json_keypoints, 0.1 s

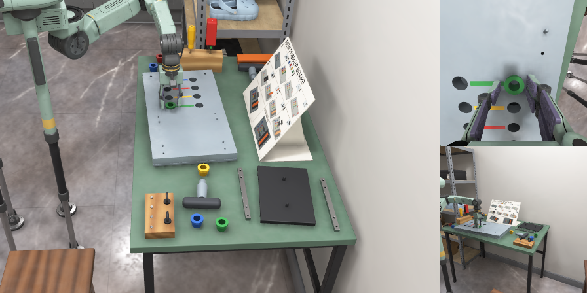R 546 -224 63, 0 0 -100, -98 18 0, 48. Base. Camera 90 -1765 1197, 31 70 -64, 93 -35 6
{"arm": {"points": [546.5, -224.1, 183.0, 580.1, -230.2, 62.9, 512.8, -217.9, 63.0]}, "base": [0.0, 0.0, 0.000]}

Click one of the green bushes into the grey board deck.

{"arm": {"points": [545.9, -223.8, 188.4, 579.3, -229.9, 68.3, 512.0, -217.6, 68.5]}}
